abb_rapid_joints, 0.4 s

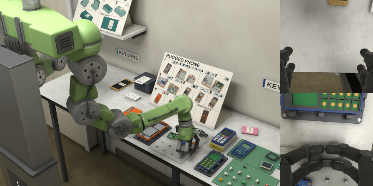R joints 22 -11 46 61 135 111 -64, 460 -387 11, 2 -17 -99, -100 -9 0, 0, tips 18 -10 128, 18 6 127, -18 16 131, -18 -16 131. L joints 19 0 76 28 131 133 -158, 532 356 164, 0 0 -100, 0 -100 0, 126, tips 18 74 147, 18 -74 147, -18 -74 147, -18 74 147. Torso joints 782. Base. Camera -617 -1088 1077, 63 59 -50, 66 -75 -3
T_ROB_R: MoveAbsJ [21.5,-11.1,46.3,60.7,135.1,111.4,-63.7], vmax, fine, tool0;
T_ROB_R: g_MoveTo 0.3;
T_ROB_R: Set_thumb [18.4,-10.4,127.8];
T_ROB_R: Set_index [18.4,5.9,126.5];
T_ROB_R: Set_middle [-18.4,16.1,130.9];
T_ROB_R: Set_ring [-18.4,-16.0,130.9];
T_ROB_L: MoveAbsJ [19.4,0.2,76.4,28.3,131.3,132.6,-158.1], vmax, fine, tool0;
T_ROB_L: g_MoveTo 126.1;
T_ROB_L: Set_thumb [18.4,74.0,146.6];
T_ROB_L: Set_index [18.4,-74.1,146.5];
T_ROB_L: Set_middle [-18.4,-74.1,146.5];
T_ROB_L: Set_ring [-18.4,74.1,146.5];
Set_torso [782.0];
Set_base [0.0,0.0,0.0];

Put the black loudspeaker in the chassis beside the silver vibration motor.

T_ROB_R: MoveAbsJ [21.0,-12.4,48.5,61.7,133.6,114.1,-64.9], vmax, fine, tool0;
T_ROB_R: g_MoveTo 0.0;
T_ROB_R: Set_thumb [18.4,-10.2,127.7];
T_ROB_R: Set_index [18.4,5.6,126.3];
T_ROB_R: Set_middle [-18.4,6.1,126.0];
T_ROB_R: Set_ring [-18.4,-6.0,126.0];
Set_base [-0.1,-0.1,0.0];
